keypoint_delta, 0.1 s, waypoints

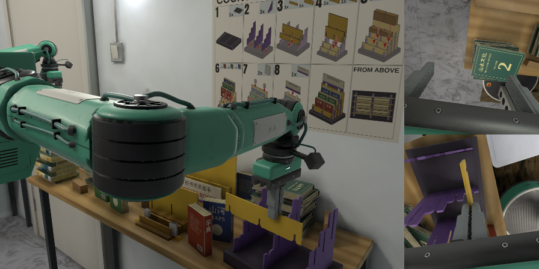R 154 331 650, -1 100 1, -73 0 -68, 2. L -637 186 1415, 1 100 1, 73 0 -69, 110. Base. Camera 1283, 0 24 97, 100 1 0

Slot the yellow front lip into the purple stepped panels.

R517541484498501496504500502 L500500501498501499498501499 B500500500
